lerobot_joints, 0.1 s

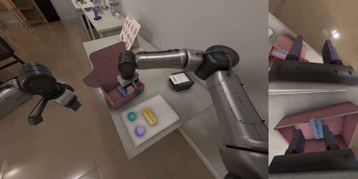R joints 101 32 -98 101 99 -86 54, 520 -113 125, 1 0 -100, -26 97 0, 46. L joints 92 40 -79 106 95 -101 23, 502 170 162, 0 0 -100, 68 73 0, 50. Torso joints 174. Base. Head -22 55. Camera 228 -27 533, 54 -22 -82, -37 -93 0
{"right_j1.pos": 101.4, "right_j2.pos": 31.6, "right_j3.pos": -98.0, "right_j4.pos": 101.0, "right_j5.pos": 98.7, "right_j6.pos": -86.1, "right_j7.pos": 53.7, "right_grip.pos": 49, "left_j1.pos": 91.9, "left_j2.pos": 39.9, "left_j3.pos": -79.0, "left_j4.pos": 105.9, "left_j5.pos": 94.8, "left_j6.pos": -101.1, "left_j7.pos": 23.5, "left_grip.pos": 53, "t1.pos": 174.0, "forward.pos": 0.0, "left.pos": 0.0, "turn_left.pos": 0.0, "pan.pos": -22.0, "tilt.pos": 54.6}

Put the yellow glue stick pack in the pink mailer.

{"right_j1.pos": 102.2, "right_j2.pos": 38.8, "right_j3.pos": -97.8, "right_j4.pos": 115.7, "right_j5.pos": 98.6, "right_j6.pos": -85.7, "right_j7.pos": 63.6, "right_grip.pos": 69, "left_j1.pos": 91.9, "left_j2.pos": 39.8, "left_j3.pos": -79.0, "left_j4.pos": 105.8, "left_j5.pos": 94.8, "left_j6.pos": -101.2, "left_j7.pos": 23.4, "left_grip.pos": 53, "t1.pos": 173.8, "forward.pos": 0.0, "left.pos": 0.0, "turn_left.pos": 0.0, "pan.pos": -22.0, "tilt.pos": 54.6}
